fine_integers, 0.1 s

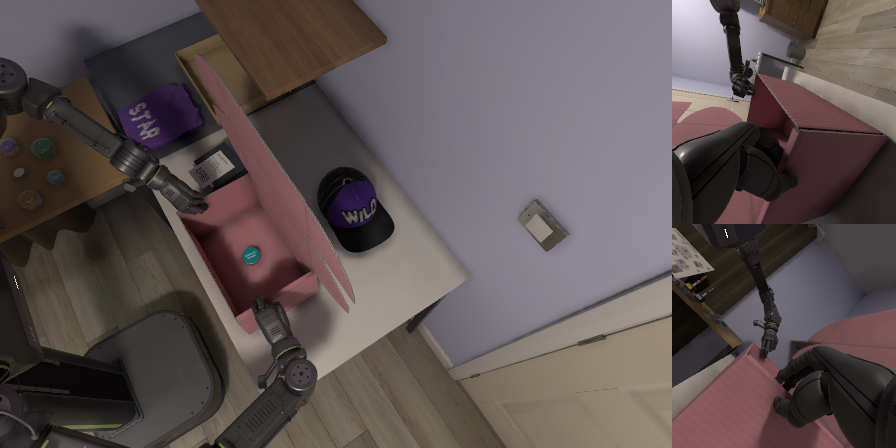R 509 -189 161, 8 69 -72, -1 72 69, 10, tips 10 32 102, 21 55 107, 6 54 109, -9 36 47, -18 35 43. L 498 141 155, 53 1 -85, -2 100 0, 7, tips 12 -29 104, 17 -49 105, 3 -49 105, -8 -36 47, -18 -35 43. Base. Camera 532 -481 1169, 22 35 -91, 85 -52 0
50926,-18895,16059,319,28461,11440,1013,1049,3191,10170,2131,5486,10724,560,5443,10917,-888,3581,4689,-1836,3513,4280,49838,14051,15474,-250,25830,75,703,1188,-2915,10390,1708,-4874,10533,322,-4881,10455,-812,-3603,4715,-1835,-3506,4324,0,0,0

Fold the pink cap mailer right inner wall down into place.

50868,-18833,16000,296,28380,11648,1292,1149,2891,10170,2131,5586,10624,657,5465,10887,-858,3566,4692,-1802,3511,4279,49871,14039,15527,-267,25818,63,0,1692,-6002,8742,1655,-3056,9722,379,-3383,9655,-822,-3536,4684,-1793,-3432,4389,-5,2,1
